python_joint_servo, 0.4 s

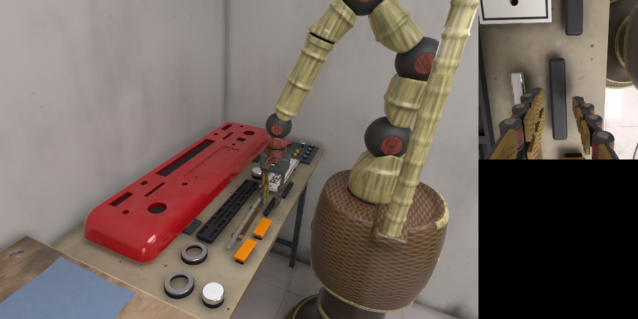R joints -12 -6 44 123 0 19 101, 347 70 845, 0 0 -100, -100 -2 0, 34. Torso joints 192. Base. Camera 69 958 1471, 37 -81 -46, -90 -43 3
arm.servo_j([-0.216, -0.112, 0.763, 2.148, -0.004, 0.339, 1.771])
arm.gripper.move(0.034)
torso.move(0.192)
base.move(0.000, 0.000, 0.000)

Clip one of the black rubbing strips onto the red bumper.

arm.servo_j([-0.216, -0.087, 0.787, 2.136, -0.005, 0.302, 1.771])
